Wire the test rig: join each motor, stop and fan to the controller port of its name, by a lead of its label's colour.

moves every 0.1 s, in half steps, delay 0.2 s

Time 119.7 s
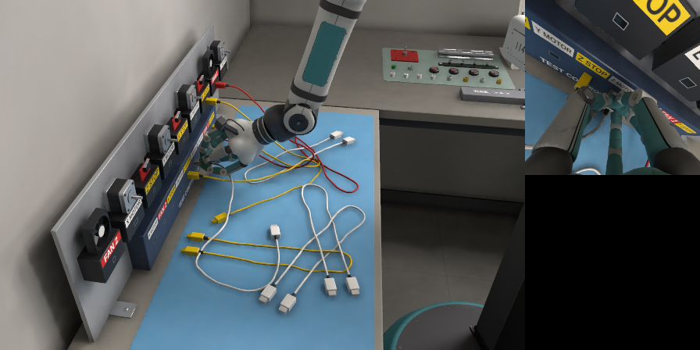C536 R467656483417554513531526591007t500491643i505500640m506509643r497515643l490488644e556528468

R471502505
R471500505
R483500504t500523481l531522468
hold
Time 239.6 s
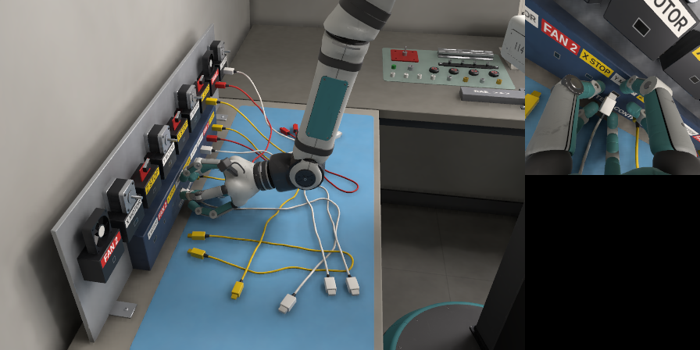C536 R462659457406531511520529593046t500469647i529491647m518525647r482525647l471491647e553542451

Rt500508500i492502500m496494500r505493500l507502500
Rt500510500i490503500m494492500r506491500l510503500
Rt500511500i489504500m493491500r502497500l505502500
R502498502t500502499i498501499m498498499r502496498l502502499
Rt500504496i493503494m495494494r506489493l510505494
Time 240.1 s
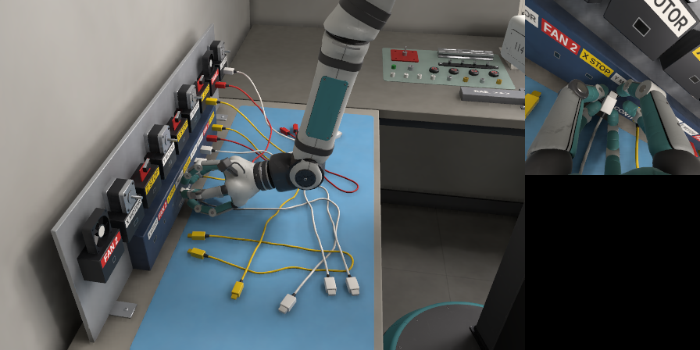C536 R463659457406531511520529593030t500478647i522493647m514519647r487520648l477491648e553542451

Rt500510492i484505488m490486488r512480487l520508488
Rt500518488i475508482m485479482r516473479l529512480
Ri481506486m489484487
Rt500513493i486505490m489485488l523515483
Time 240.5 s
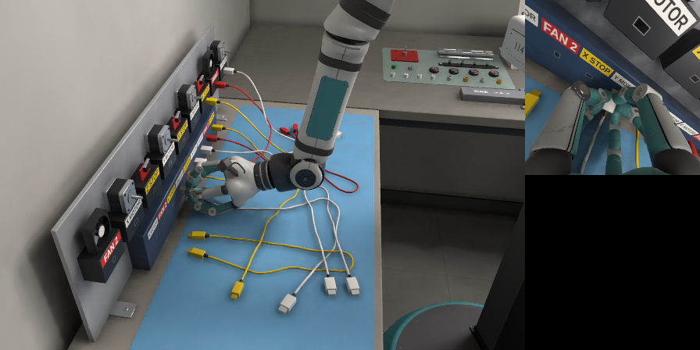C536 R463659457406531511520529593011t500486642i509497640m507509641r495515644l483489644e553542451

Rt500512493r510477483l522515483
hold
R500498502
R502498500
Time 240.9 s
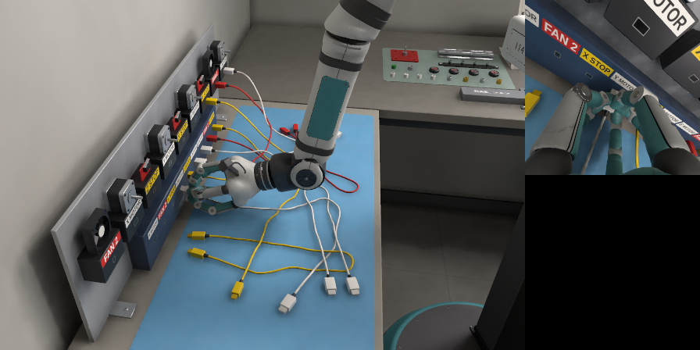C536 R463659457406531511520529593009t500489641i506498638m507509641r497515643l487488643e553542451

R504498500
R508498501
R512498499
R512498499
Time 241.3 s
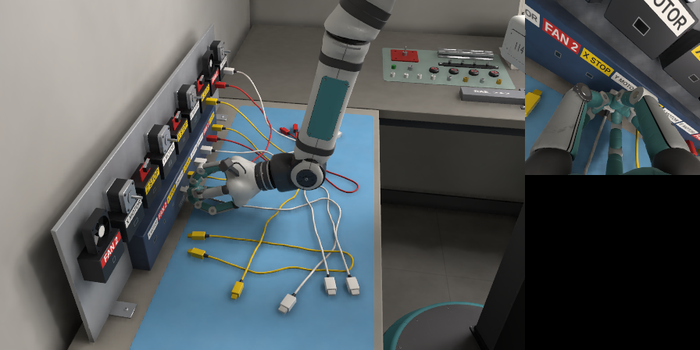C536 R464659457406531511520529593009t500489641i505498638m507508641r498515643l488488643e553542451

R510496499
R510496499
R510494499498500496500r508476483
R508490501497500488500
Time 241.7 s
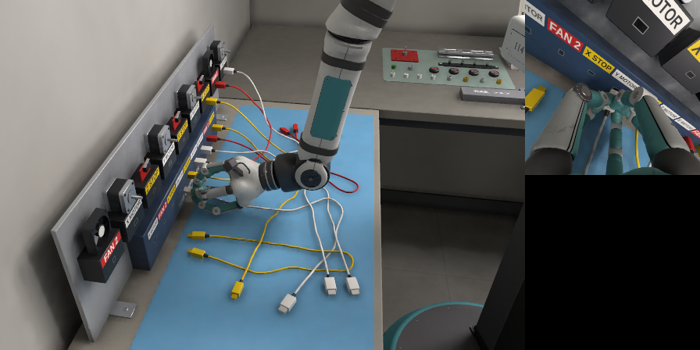C536 R465658456406531511520529593009t500489641i505498638m507508641r498515643l488488643e553541450

R506488501498500482500
R506488501496500479500
R504492500498500484500
R502496502499500492500
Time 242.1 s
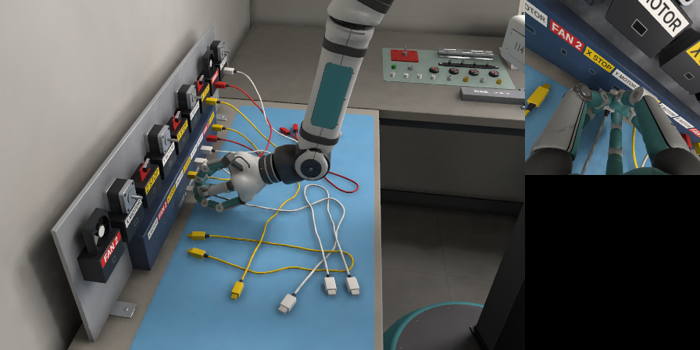C536 R467657456409540510523529593009t500489641i505498638m507508641r498515643l488488643e553535450

hold
hold
Rr507476483
R498498502496504496500
R494498503491508489500
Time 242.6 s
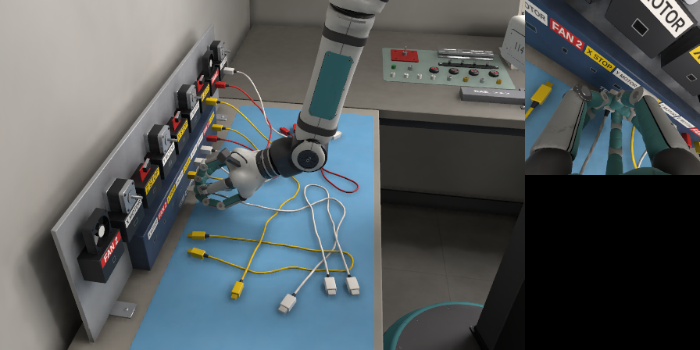C536 R467657456411545510525528593009t500489641i505498638m507508641r498515643l488488643e554531451

R491498505489508489500
R491498505489508489500
R491498505489508489500
R492498503491508489500
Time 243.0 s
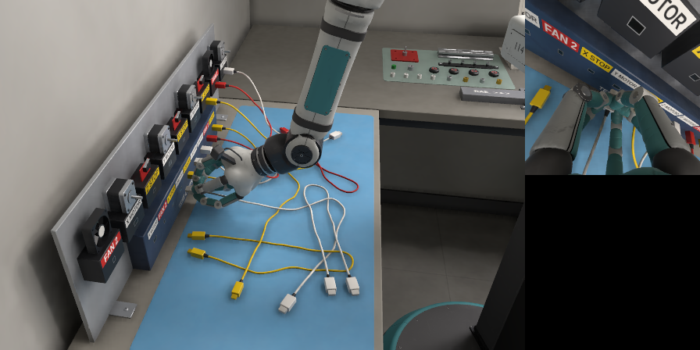C536 R466657457415551511530531590009t500489641i505498638m507508641r498515643l488488643e554529451

R494498503495504493500
R494496503498502498500l519516484
R494498503
R494498501
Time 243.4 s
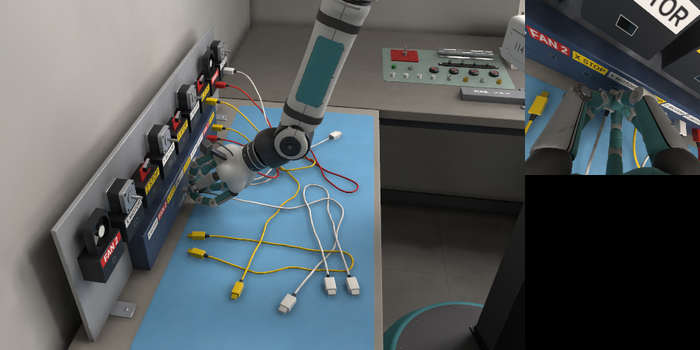C536 R464657457419557512537534586009t500489641i505498638m507508641r498515643l488488643e554527451

R494498503
R492498503
hold
hold
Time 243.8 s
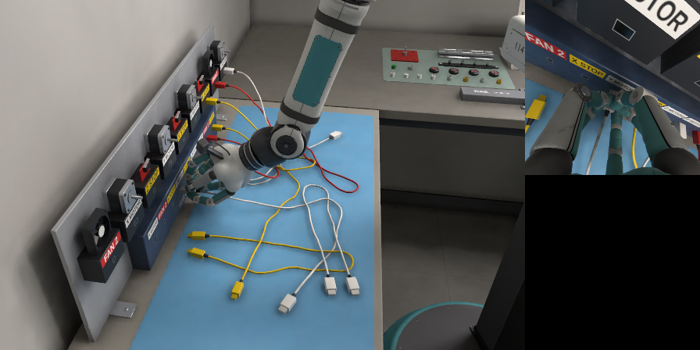C536 R462657458419558512538534586009t500489641i505498637m507508641r498515643l488488643e554528451

hold
R496500504501500512500
R496500504503500523500
R496498502502500518500
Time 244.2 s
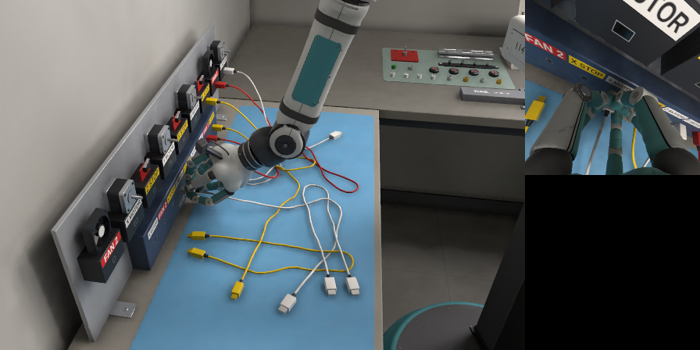C536 R462657458419557512537534586009t500489641i505498637m507509641r498515643l488488643e554528451

R496496502
hold
Rr506475483
Rt500515490i484505487m485481482r510471478l524518479
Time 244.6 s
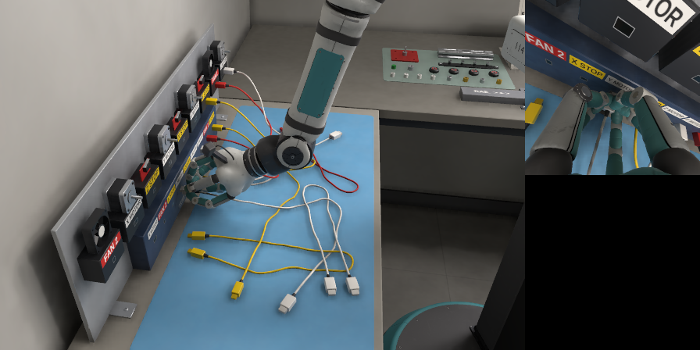C536 R462658458414549513534537587009t500489641i505498637m507509641r498515643l488488643e554532451

R494496503t500524479i473509471m479472465r517463459l534523461
R490496503t500526477i472509469m478471462r517462457l535523459
R485498504m478470462r518462457l535523459
R481498504
R479500506i474508472
R475500505t500524479l533524460
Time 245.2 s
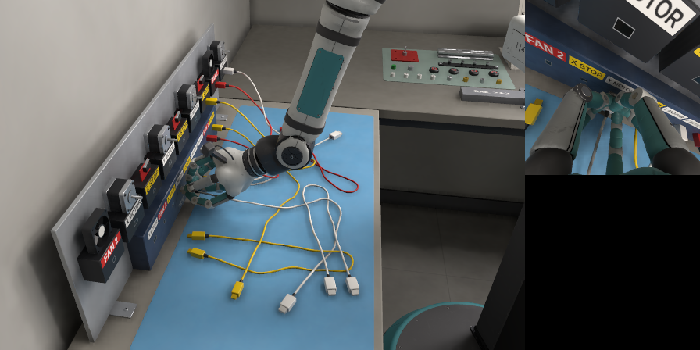C536 R461658458414549513534537587008t500490640i503500636m507509641r499515642l489488642e554532451

R475500507
hold
R491508507t500521482i485504486m477478467r513465462l532523462
Ri503499510m475487476r510473470l533517466
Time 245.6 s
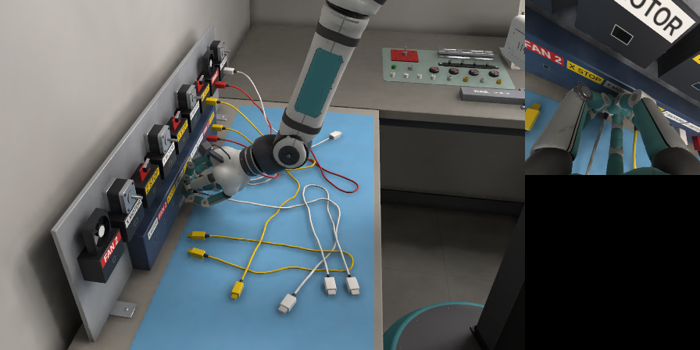C536 R459657458413548513533537587003t500493638i495503629m508502638r503512640l491489641e554533451

Ri508497516m476489478r509474472l533515467
R501514510t500519485i503499508m474488477r510472471l534515466
R503514510t500521486i495501497m473487476r510472472l536515466
R505514509t500490510i534489525m500520514r484511513l495501508
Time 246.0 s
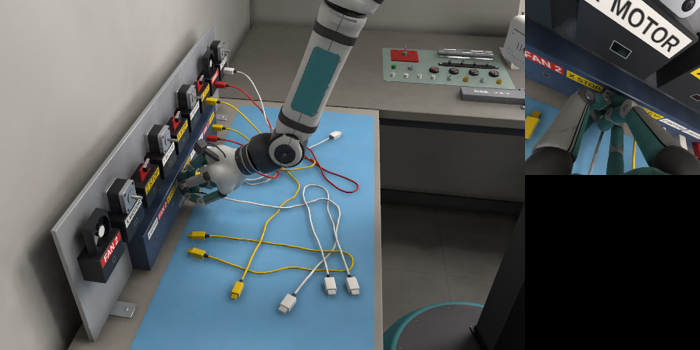C536 R458656457413548512533537587001t500497636i483506622m510490633r507504635l492495639e553533451

Rt500489508i538488527m501521513r480514514l494501507
R501516510t500489507i534489524m501520511r483511511
Rt500493503i535491522r483508507l498504500
Rt500496502i539490523r482507507l500505499
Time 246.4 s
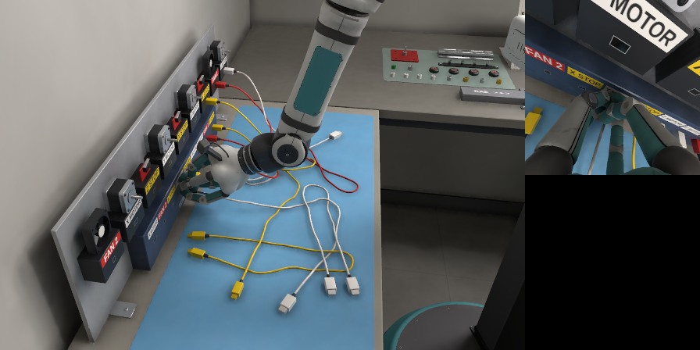C536 R460656457413548512533537587003t500493643i488502628m512496640r505509642l488491646e554532451

Rt500499500i544489524m499507503r482504506l502506499
Rt500499500i546489524m498504501r486498502l503507499
Ri550489524m498502500r491494500l503508498
Ri554488524r494491498l503509498
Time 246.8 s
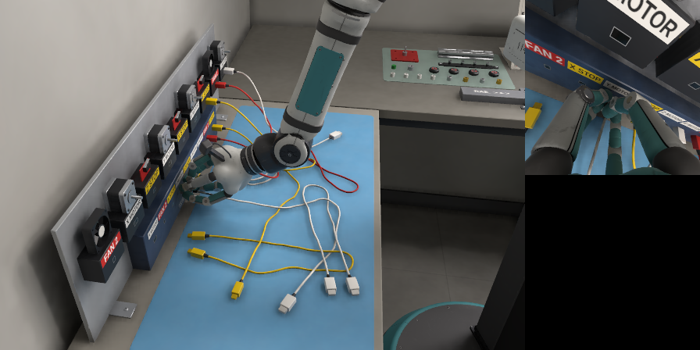C536 R461657458414549513534537587019t500486646i494500631m510510647r490521650l485490648e554532451

R496502504500500500500i557487523r500490497l504509497
Ri557486522m499499500r504493497l504510497
Ri556486519m497499500r509497498l504510497
Ri517495505r507496498l504509497
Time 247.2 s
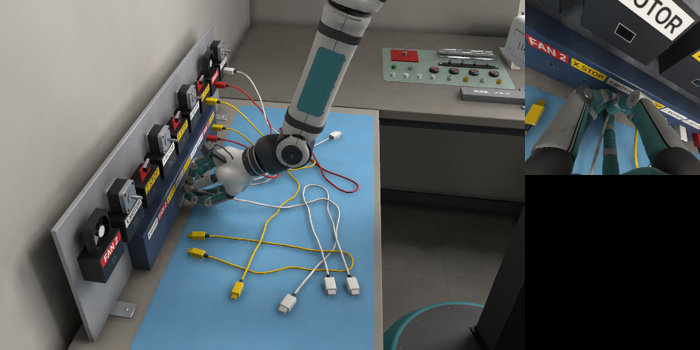C536 R462657457414550513534536587019t500486646i501500637m510512647r481513649l486492648e554531450

Ri514495505m495499499r507497498l504509497
Ri513495504r508498497l502509497
R485498506500500504500t500497500i515494503m496502498r507500496l499509496
R487498507501500510500t500499500i512495503m495500498r509498496l501510496
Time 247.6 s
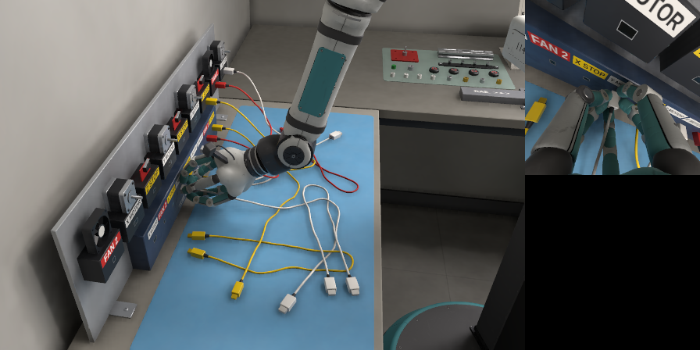C536 R462657457414550513534536587018t500486646i522495650m512512648r484512649l486494647e554532450

R489500507502500514500t500497500i514494503m496503498r508500496l498508497
R491498507504502519500i513494503r509500496
R493498507504502521500t500495501i515493503m498505499r508503497l495507499
R495498506502500520500t500496500i515493503m499505499r508503497l495507499
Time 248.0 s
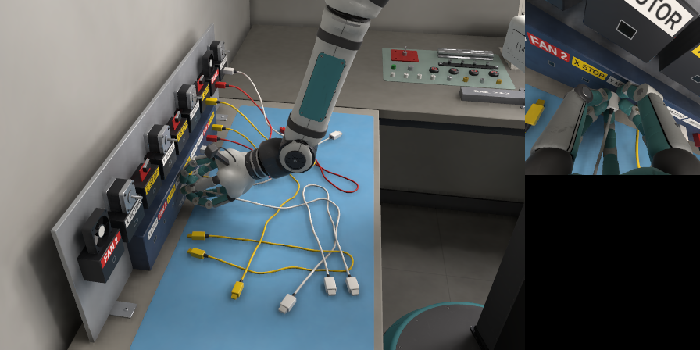C536 R462657457412545513532538587019t500484646i521495648m511513647r484512647l485494645e553534450

R497496506502500518500t500496500i515493503m501504499r508505497l494506500
R498494504504500519500t500497500i514494503m503502500r505505498l495503500
R502494502503500512500t500497500i515495503m505502501r502505499l496494502
R504492500t500494500i516495502m506504501r498507500l495491502
